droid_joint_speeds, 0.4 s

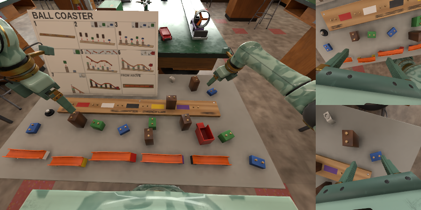R joints 72 39 -61 68 95 -88 20, 647 -297 872, 27 16 -95, 48 -88 -1, 72. L joints 101 76 -83 126 136 -119 65, 385 334 1008, 0 0 -100, -43 -90 0, 110. Torso joints 294. Base. Head 1 54. Camera 157 2 1319, 59 1 -81, 2 -100 0

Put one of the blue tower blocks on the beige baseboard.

[-0.18, -0.12, 0.10, -0.46, -0.10, 0.40, -0.69, 0.35, 0.00, 0.00, 0.00, 0.00, 0.00, 0.00, 0.00, 0.00, 0.000, 0.000, 0.000, 0.000, 0.00, 0.00]
